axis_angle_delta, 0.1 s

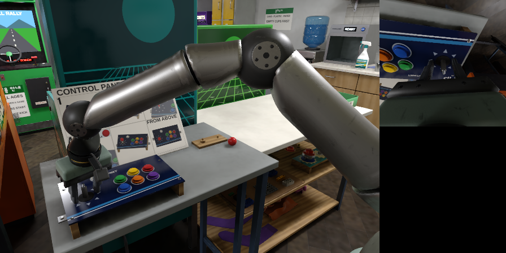R 563 429 65, 29 7 -95, -23 97 0, 46. Base. Camera -17 490 456, 78 -50 -38, -54 -84 -1

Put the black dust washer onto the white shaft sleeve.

position: 0.0 0.0 0.3; gripper: 4.6
base: 0.0 0.0 0.0
